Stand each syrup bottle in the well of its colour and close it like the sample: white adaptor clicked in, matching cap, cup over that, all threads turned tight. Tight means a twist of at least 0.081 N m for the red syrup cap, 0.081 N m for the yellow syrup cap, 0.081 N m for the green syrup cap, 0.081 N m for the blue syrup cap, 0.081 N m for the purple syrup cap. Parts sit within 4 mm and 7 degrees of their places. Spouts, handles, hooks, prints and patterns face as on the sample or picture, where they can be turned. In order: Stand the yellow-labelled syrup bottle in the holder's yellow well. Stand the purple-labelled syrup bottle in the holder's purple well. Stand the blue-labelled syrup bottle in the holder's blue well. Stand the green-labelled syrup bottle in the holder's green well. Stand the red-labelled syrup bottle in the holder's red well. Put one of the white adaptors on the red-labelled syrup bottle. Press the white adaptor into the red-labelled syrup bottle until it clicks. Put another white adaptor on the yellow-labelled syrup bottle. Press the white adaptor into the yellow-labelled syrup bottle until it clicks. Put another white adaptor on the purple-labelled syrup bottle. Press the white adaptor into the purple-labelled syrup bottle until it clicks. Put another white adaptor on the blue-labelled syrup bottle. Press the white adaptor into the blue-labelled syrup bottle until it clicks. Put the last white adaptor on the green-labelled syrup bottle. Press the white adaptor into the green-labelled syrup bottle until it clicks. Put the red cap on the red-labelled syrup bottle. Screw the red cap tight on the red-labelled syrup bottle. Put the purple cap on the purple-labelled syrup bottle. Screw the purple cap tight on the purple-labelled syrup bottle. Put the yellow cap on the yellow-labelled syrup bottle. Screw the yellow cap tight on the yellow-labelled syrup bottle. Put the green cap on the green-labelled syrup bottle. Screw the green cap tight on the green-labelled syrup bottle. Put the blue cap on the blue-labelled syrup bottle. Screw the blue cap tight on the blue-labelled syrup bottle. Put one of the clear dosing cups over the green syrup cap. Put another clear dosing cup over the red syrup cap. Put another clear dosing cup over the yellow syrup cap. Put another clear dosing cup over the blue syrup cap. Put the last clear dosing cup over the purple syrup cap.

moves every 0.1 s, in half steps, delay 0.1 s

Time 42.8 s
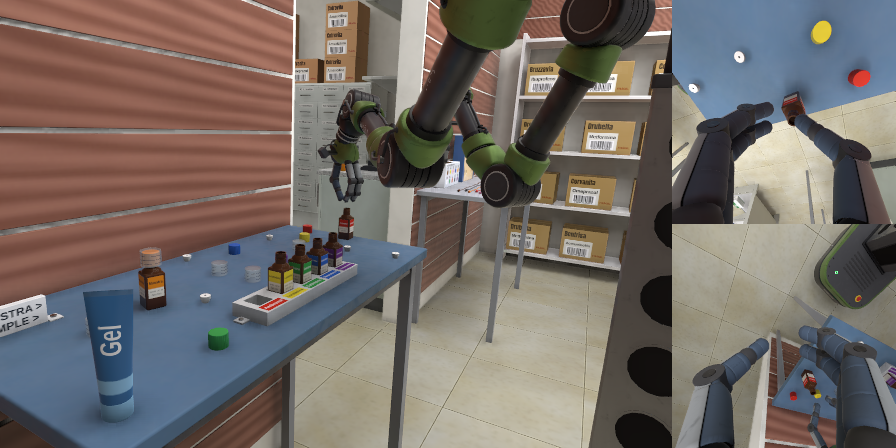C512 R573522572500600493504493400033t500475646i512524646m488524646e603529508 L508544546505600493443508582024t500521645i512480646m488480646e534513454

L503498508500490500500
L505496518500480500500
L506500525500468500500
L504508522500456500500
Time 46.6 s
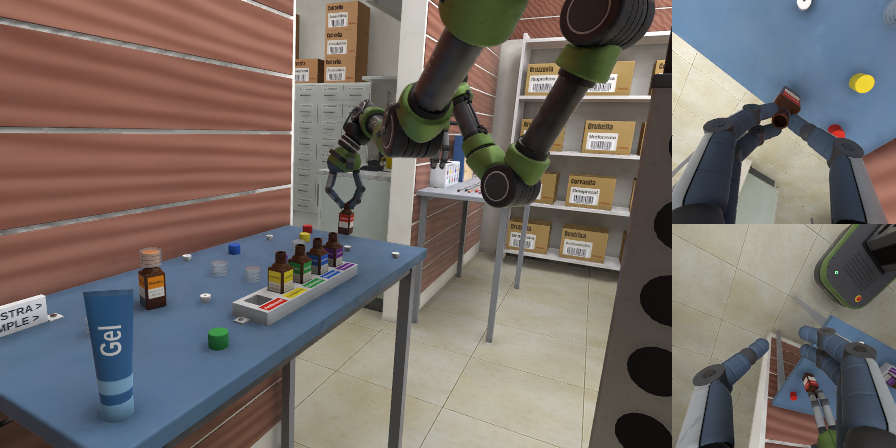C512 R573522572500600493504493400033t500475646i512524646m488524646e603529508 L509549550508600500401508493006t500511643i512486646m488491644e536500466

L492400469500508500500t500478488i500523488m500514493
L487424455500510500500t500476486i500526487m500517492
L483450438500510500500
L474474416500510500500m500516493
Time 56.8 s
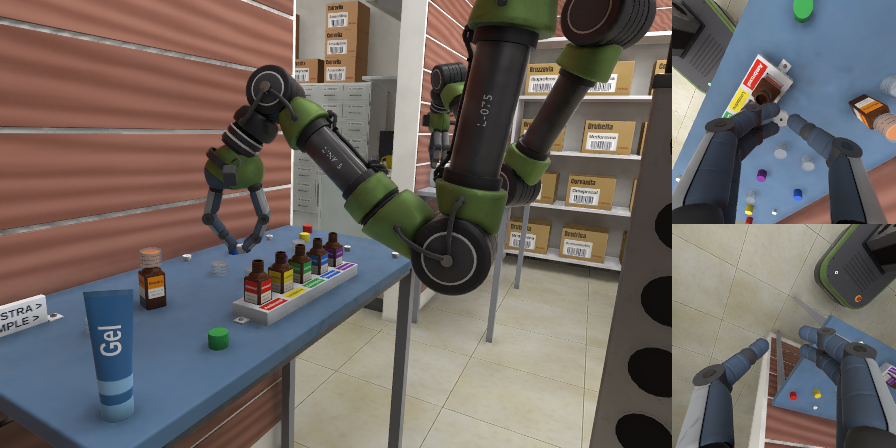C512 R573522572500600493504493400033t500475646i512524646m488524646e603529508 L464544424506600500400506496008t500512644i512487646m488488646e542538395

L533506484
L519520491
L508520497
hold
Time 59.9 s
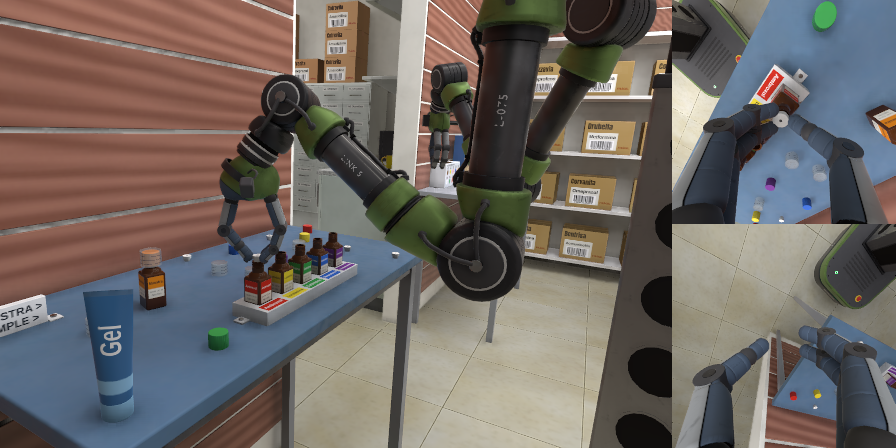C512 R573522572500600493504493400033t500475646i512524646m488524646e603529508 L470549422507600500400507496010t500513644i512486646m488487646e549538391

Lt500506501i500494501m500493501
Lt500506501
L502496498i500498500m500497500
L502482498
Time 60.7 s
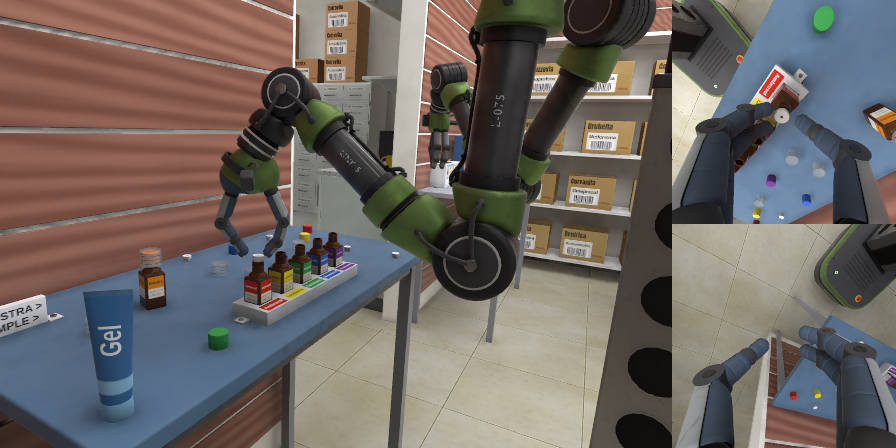C512 R573522572500600493504493400033t500475646i512524646m488524646e603529508 L470546422507600501400507496024t500521645i512480646m488480646e548538392

L532496498
L524506498
L514512499
L506520498
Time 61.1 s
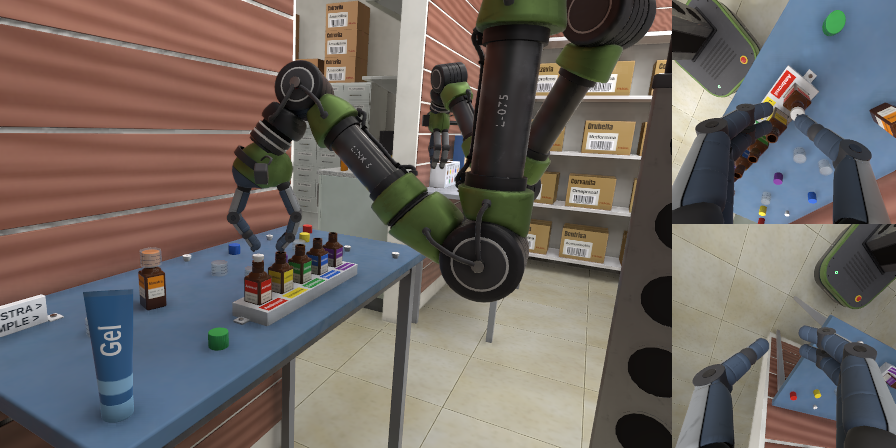C512 R573522572500600493504493400033t500475646i512524646m488524646e603529508 L475545422507600500400507496024t500521645i512480646m488480646e551538390

L502528500
L500530498500500498500t500501501i500500501
L502536498
Lt500504503
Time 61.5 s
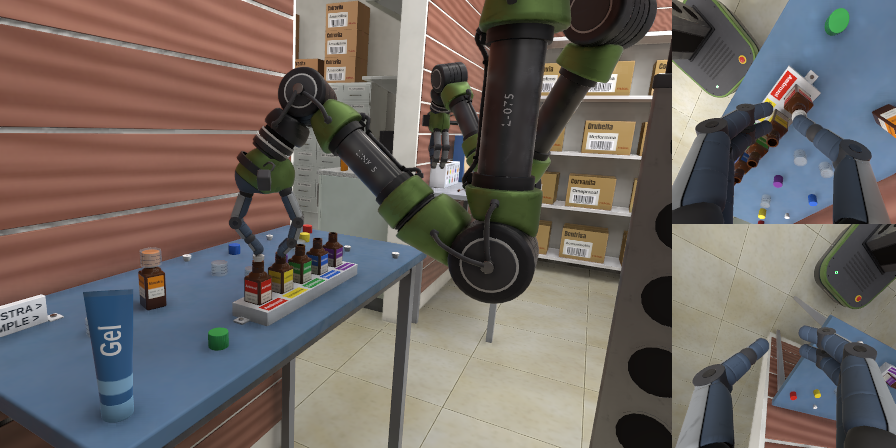C512 R573522572500600493504493400033t500475646i512524646m488524646e603529508 L475547422506600500400506496021t500518643i512480646m488480646e553538389

L504532498t500507504
Lt500508505
Lt500509504
Lt500510505
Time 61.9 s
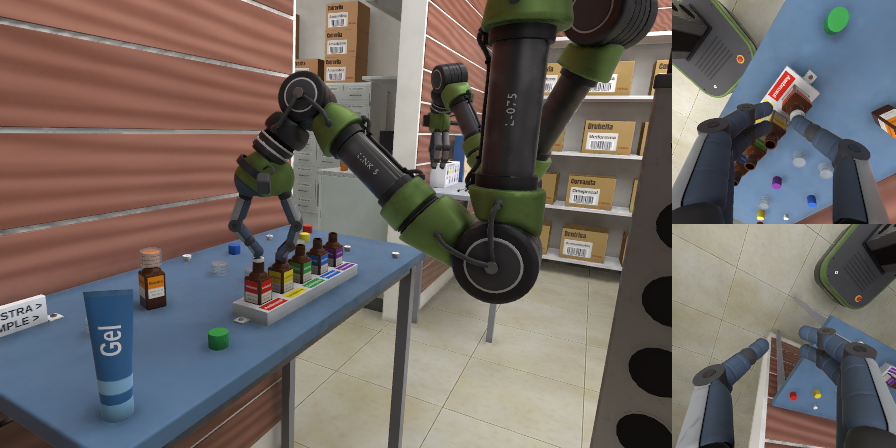C512 R573522572500600493504493400033t500475646i512524646m488524646e603529508 L475548422505600501400505496020t500517643i512480647m488480646e553538389

Lt500511505
Lt500512506
Lt500512506
Lt500513505
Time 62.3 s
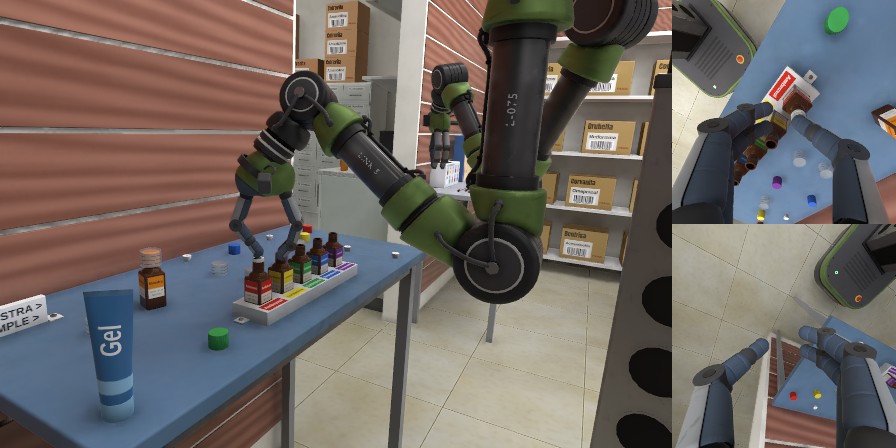C512 R574522572500600493504493400033t500475646i512524646m488524646e603529508 L475547422505600500400505496021t500517644i512480647m488480646e553538389

L502512498t500514505
L498494498500500494500t500515505
L492482503500496496500t500515505
L485478511500492498500
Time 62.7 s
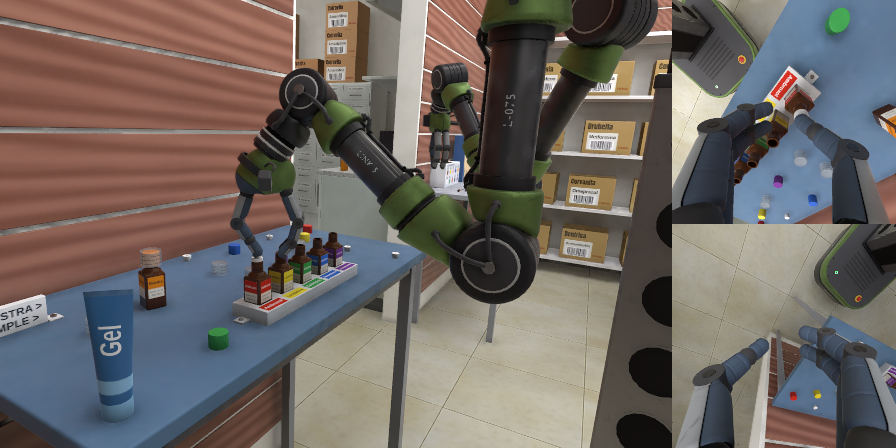C512 R573522572500600493504493400033t500475646i512524646m488524646e603529508 L475546422506600500400506496026t500522647i512480647m488480646e553538389

L472482528500486498500t500505500
L460492547500480500500t500493497
L443506570500478500500t500490496
L429516587500476500500
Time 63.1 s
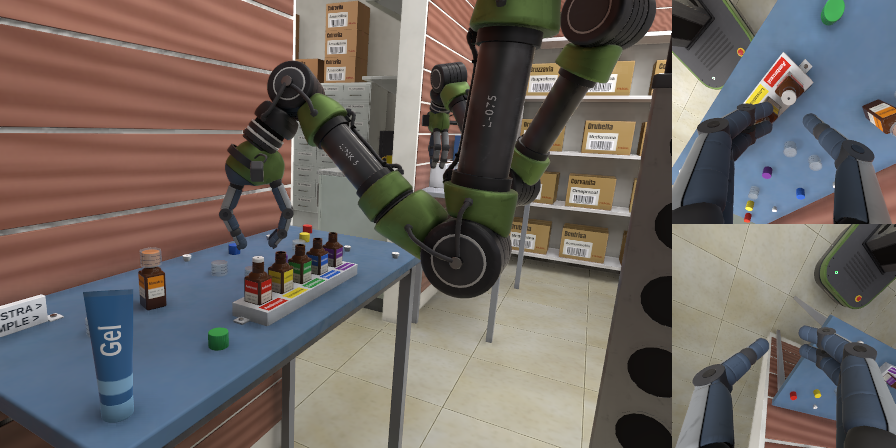C512 R573522572500600493504493400033t500475646i512524646m488524646e603529508 L470544427507600501401507487032t500528648i512480647m488480646e545538393

L418524596500476502500
L416526598500476502500
L416528598500476502500t500499500
L418528598502476502500
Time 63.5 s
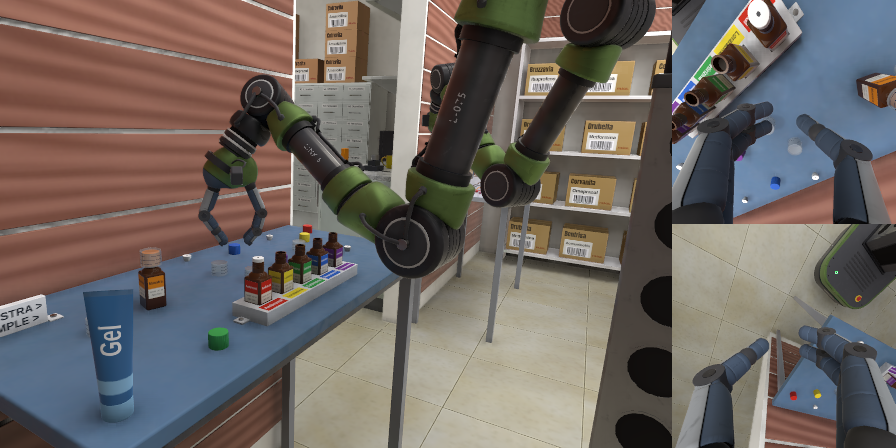C512 R573522572500600493504493400033t500475646i512524646m488524646e603529508 L456548444507600501404507473026t500523646i512480647m488480646e532536403

L418528600502478502500
L418528600502478504500
L416528600500476502500
L416528598500476502500
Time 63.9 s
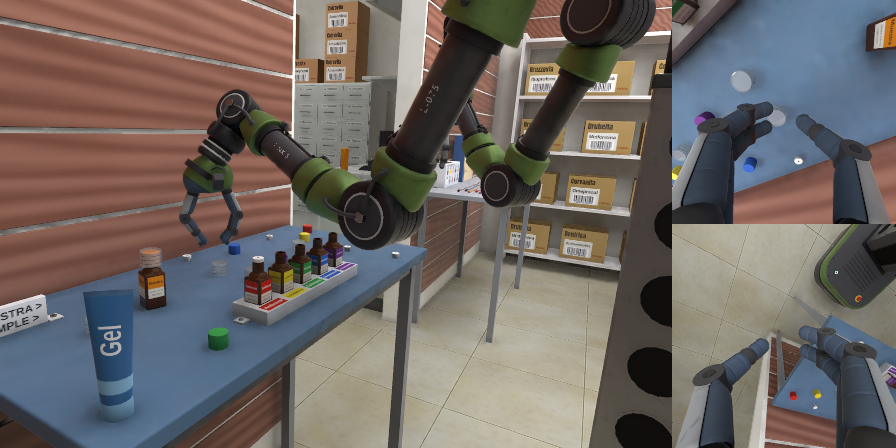C512 R573522572500600493504493400033t500475646i512524646m488524646e603529508 L441554462506600502409506460025t500522646i512480647m488480646e518530415

L418530596500476502500
L421530592502478504500
L431530583502478504500
L443530570502478502500
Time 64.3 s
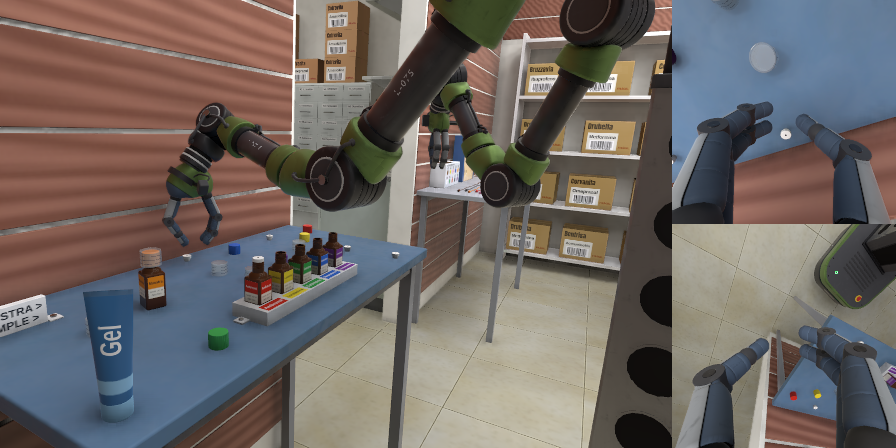C512 R573522572500600493504493400033t500475646i512524646m488524646e603529508 L427559478505600502415505447025t500522646i512480647m488480646e505519429

L460530547500480502500
L476528528500486502500
L489520511
hold
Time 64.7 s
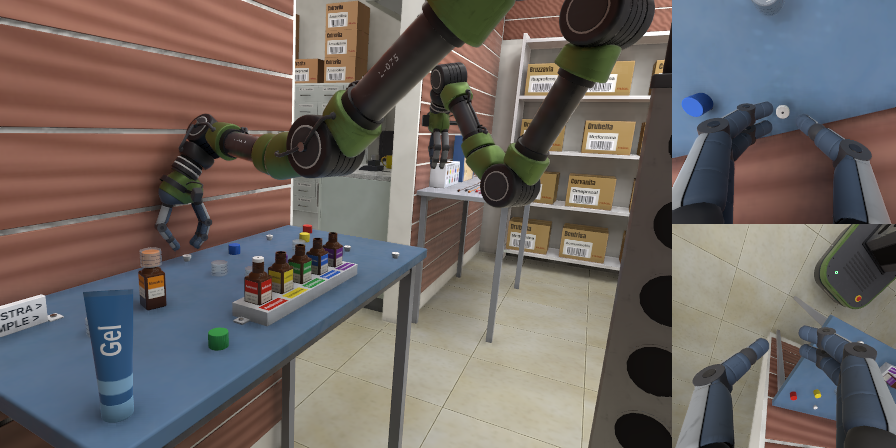C512 R573522572500600493504493400033t500475646i512524646m488524646e603529508 L420564487504600502421504439025t500522646i512480647m488480646e497507438

hold
hold
L500508498
L500518500502500500500
L500524500
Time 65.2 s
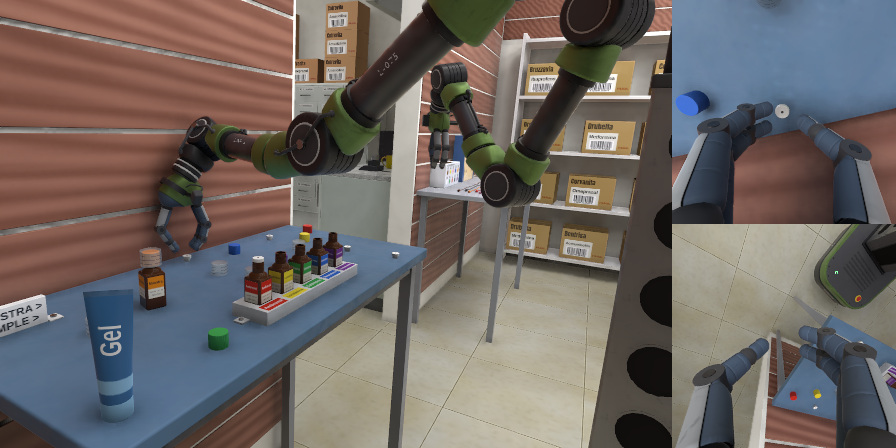C512 R573522572500600493504493400033t500475646i512524646m488524646e603529508 L420565487503600502421504438025t500522646i512480647m488480646e496506439

L502524498t500495500i500505500m500504500
L502516498t500489500i500506500m500510500
L502510496t500495500
Lt500494500i500506500m500505500
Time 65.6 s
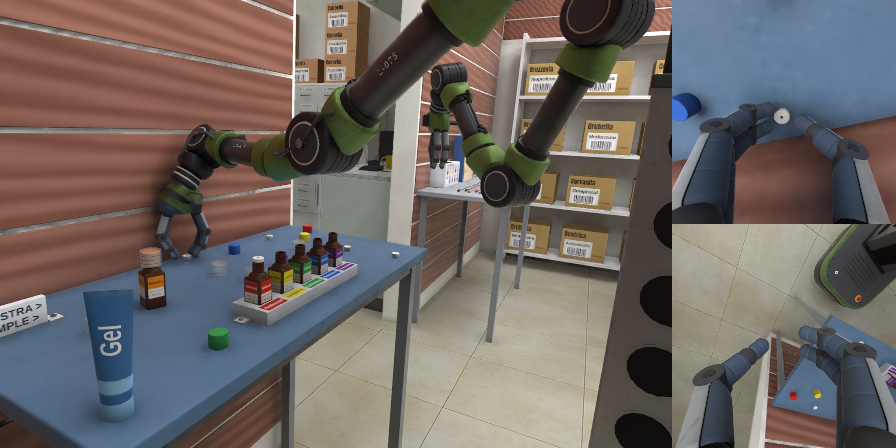C512 R573522572500600493504493400033t500475646i512524646m488524646e603529508 L420570487503600503421505438018t500518646i512483647m488483647e496506439

Lt500498499i500502499m500500499
Lt500495498i500503498m500501499
Lt500492497i500505498m500504498
Lt500493497m500505498
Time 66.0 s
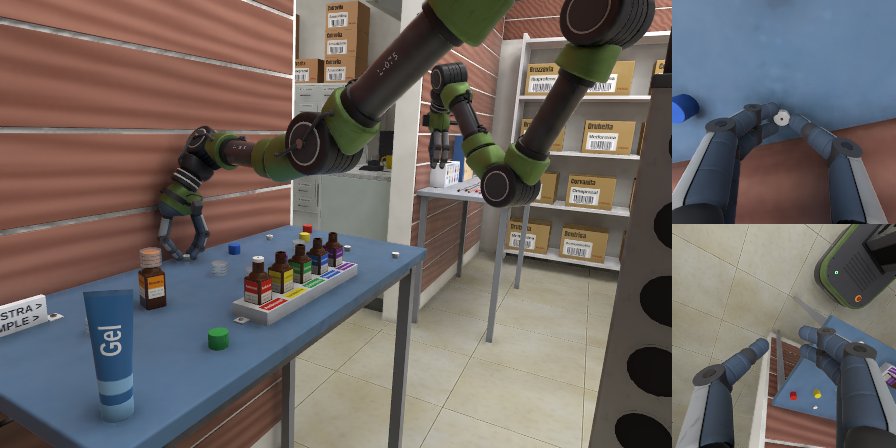C512 R573522572500600493504493400033t500475646i512524646m488524646e603529508 L420570487503600503421504438010t500514645i512486647m488487646e496506439

hold
Lt500495498i500506498
L502496498
L507484492i500507497m500505498
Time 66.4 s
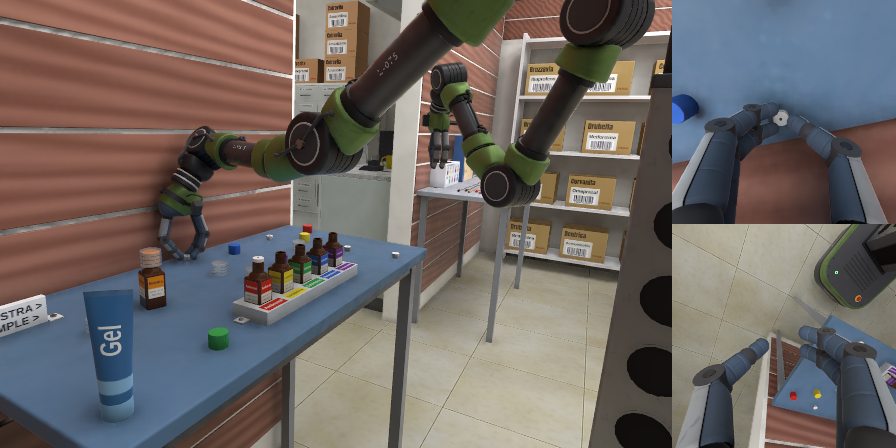C512 R573522572500600493504493400033t500475646i512524646m488524646e603529508 L420570487503600503421504438008t500512645i512486647m488488646e496506439

L515470485500502500500t500495498
L537460467500506498500
L558456446500512498500t500494498
L580456426500514498500t500493498m500505499
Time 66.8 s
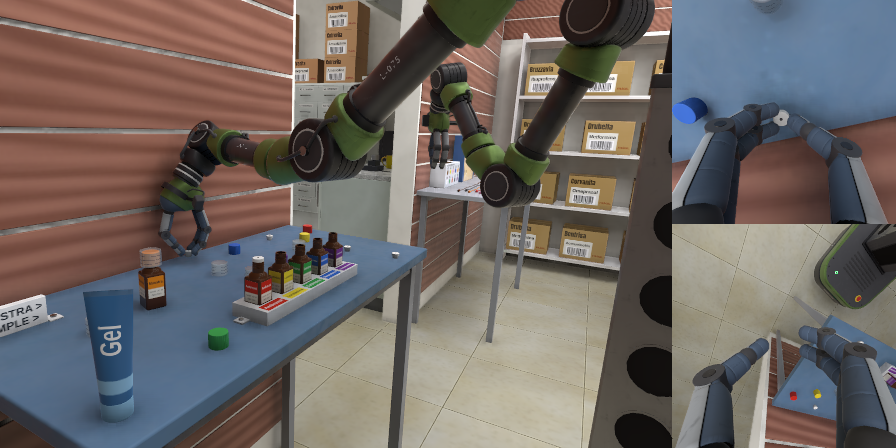C512 R573522572500600493504493400033t500475646i512524646m488524646e603529508 L422566485503600503421505439008t500512645i512486646m488488645e499510436

L593456415500514498500t500492497i500507497m500506498
L599458409500514498500
L601458407500516498500
L601460407500516498500
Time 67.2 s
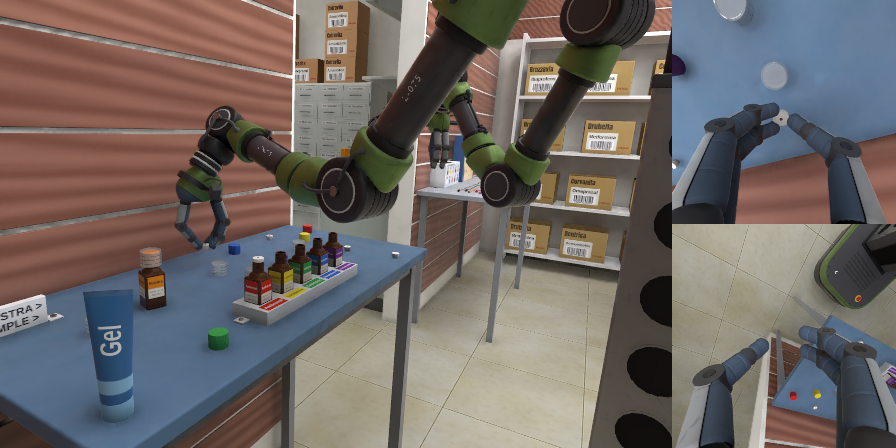C512 R573522572500600493504493400033t500475646i512524646m488524646e603529508 L434560474504600503417505445008t500512645i512486646m488488646e512524424

L601460405500516498500
L601460405500514498500
L601460407500514498500
L599462409498514496500
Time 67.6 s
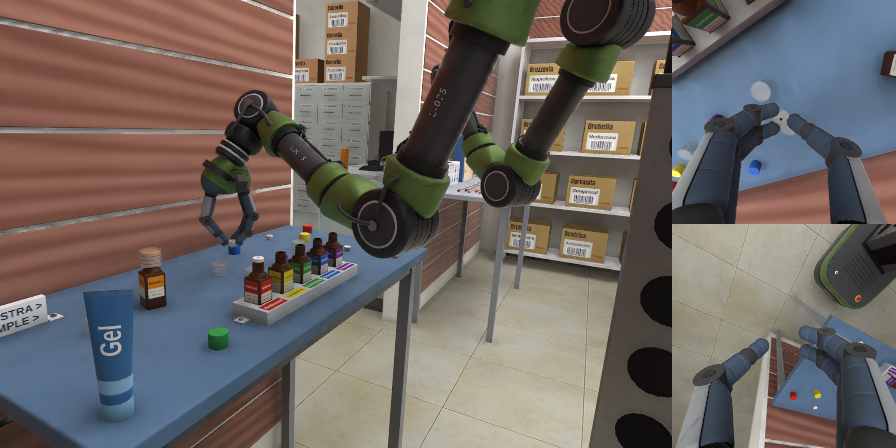C512 R573522572500600493504493400033t500475646i512524646m488524646e603529508 L451553458505600503412506453008t500512645i512486646m488489646e525533411

L597464411498514496500
L586472420500516498500
L575482432500514498500
L554496450500512498500
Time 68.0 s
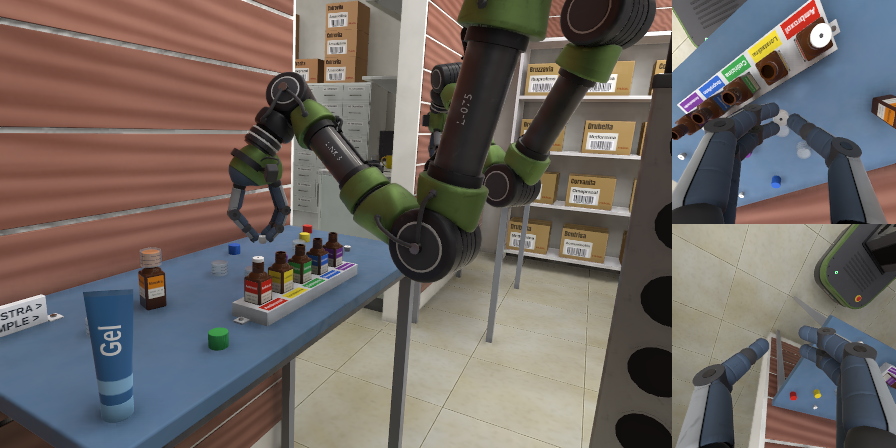C512 R573522572500600493504493400033t500475646i512524646m488524646e603529508 L470546441506600503408507462008t500512645i512486646m488489646e538537400

L535506467
L517508483
hold
L502502498
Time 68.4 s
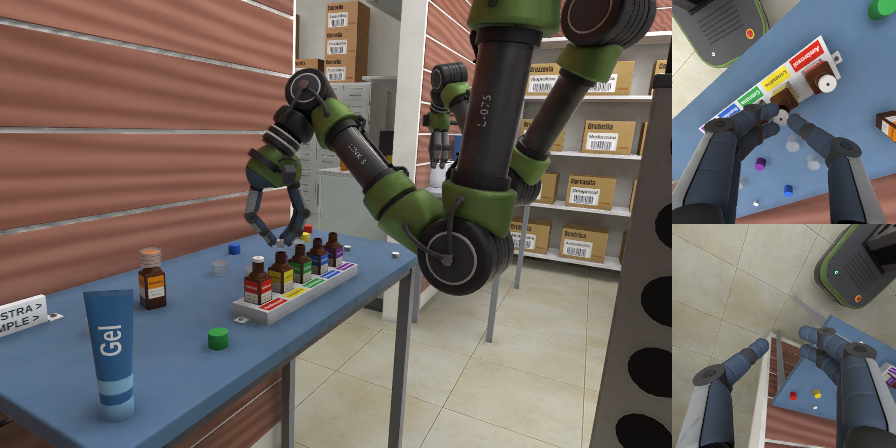C512 R573522572500600493504493400033t500475646i512524646m488524646e603529508 L477546435507600503406507467008t500512645i512486646m488489646e545538394

hold
hold
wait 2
L500504498
L498510498
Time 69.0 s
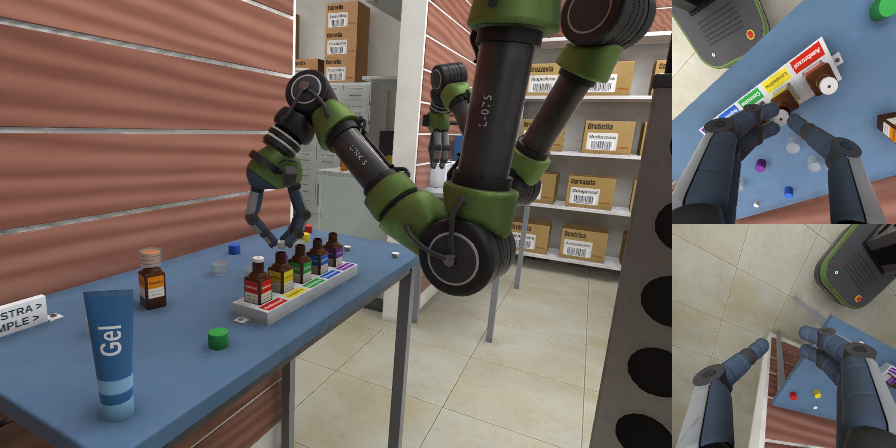C512 R573522572500600493504493400033t500475646i512524646m488524646e603529508 L478546434507600503406508467008t500512645i512486646m488489646e546538394

L500516498
L500522498
L502524498
L502528498
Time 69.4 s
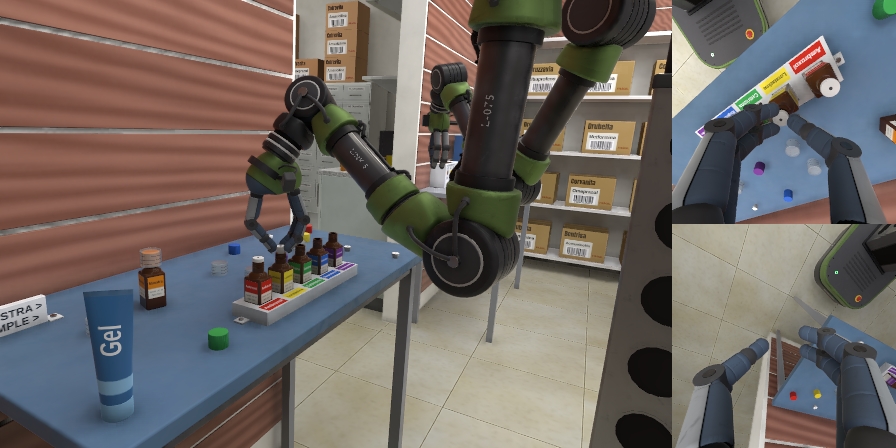C512 R573522572500600493504493400033t500475646i512524646m488524646e603529508 L477549434507600503406508467007t500512645i512486646m488489645e547538393

L502526498
L502520498
L502504498
L502488498
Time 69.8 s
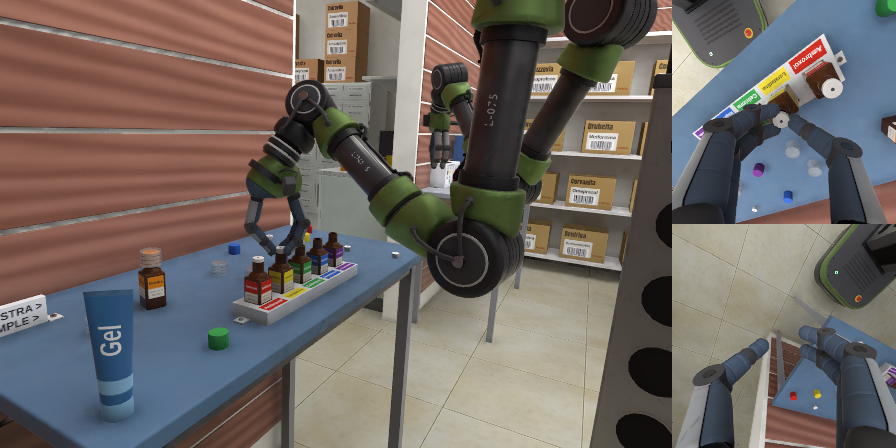C512 R573522572500600493504493400033t500475646i512524646m488524646e603529508 L477550434506600503406507467007t500512644i512487645m488490645e547538392

L502482498
L502480498
L502482498
hold
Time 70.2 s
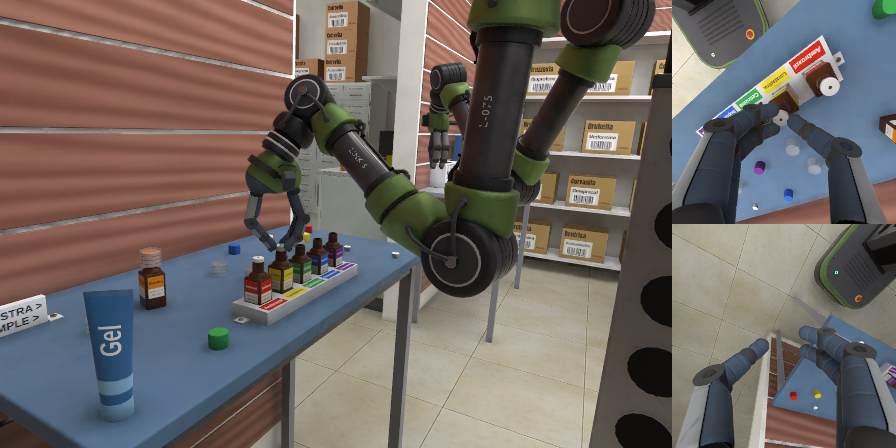C512 R573522572500600493504493400033t500475646i512524646m488524646e603529508 L477548434507600503406508467007t500512645i512486646m488489645e546538393

hold
hold
hold
L500508498
L502518498t500494498i500506499m500504499
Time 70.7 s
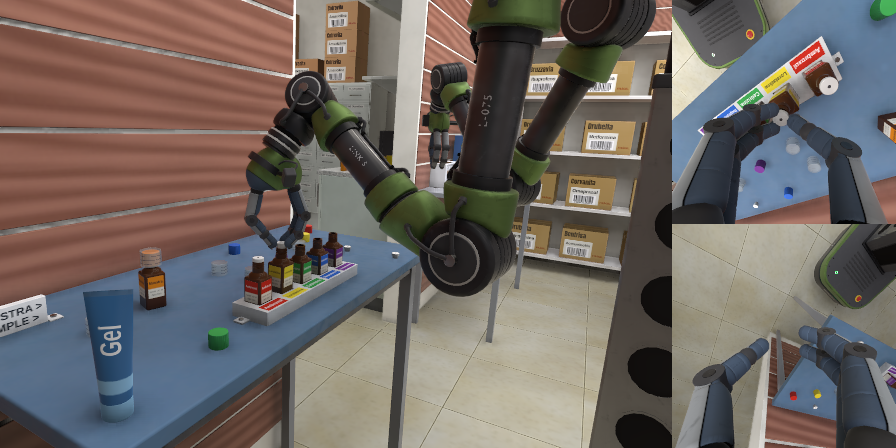C512 R573522572500600493504493400033t500475646i512524646m488524646e603529508 L477547434507600503406508467007t500512645i512486646m488489645e546538394

Lt500498499i500502499m500501499
L502508498t500501500i500499500m500499500
Lt500502500i500498500m500498500
Lt500503500i500496500m500497500
Lt500504500i500495500m500495500
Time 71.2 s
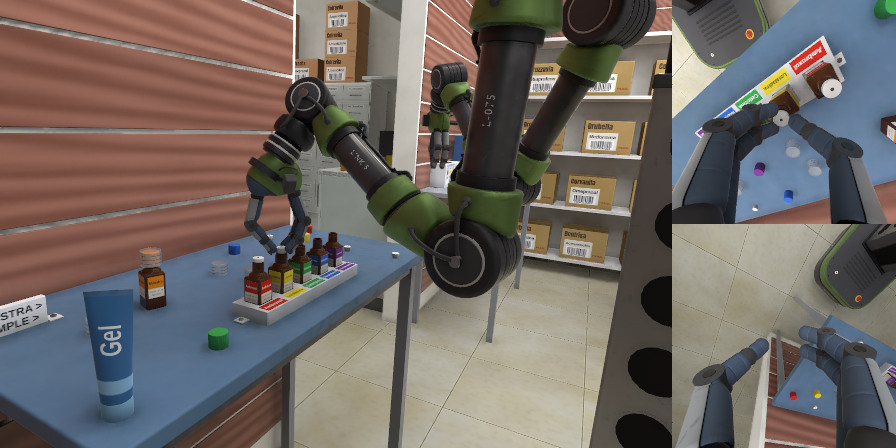C512 R573522572500600493504493400033t500475646i512524646m488524646e603529508 L478549434507600503406508467010t500514645i512485646m488488646e547538393

Lt500507500i500493500m500493500
Lt500507501i500497501m500494501
Lt500504501
hold
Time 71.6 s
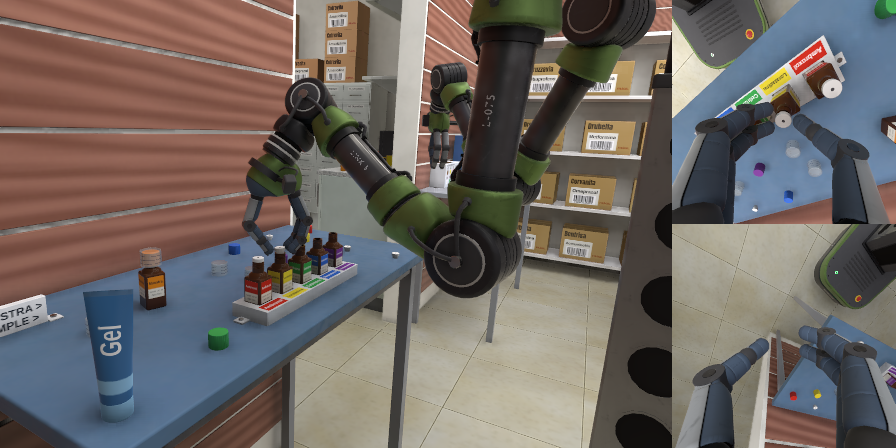C512 R573522572500600493504493400033t500475646i512524646m488524646e603529508 L478549434507600503406508467022t500520645i512479646m488482646e547538393

L500498498
L500486498
L502474500
L512468503
L522474506
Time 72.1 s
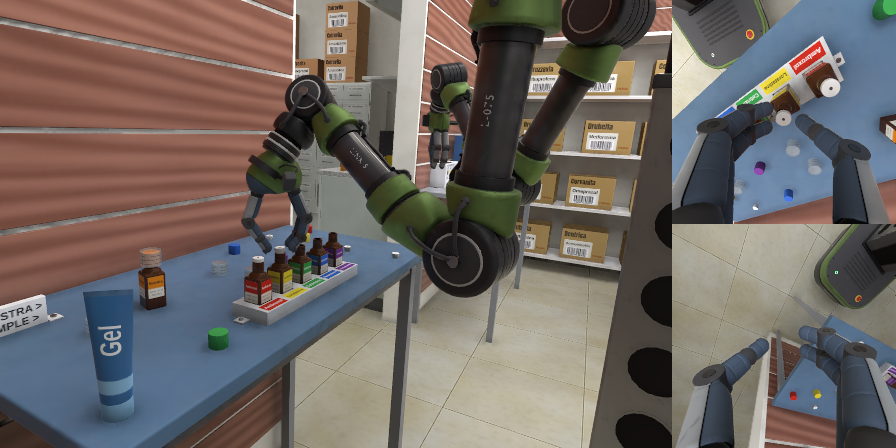C512 R573522572500600493504493400033t500475646i512524646m488524646e603529508 L478547434507600503406508467025t500521646i512480647m488480646e546538393

L529486508
L531496508
L524506506
L512512501
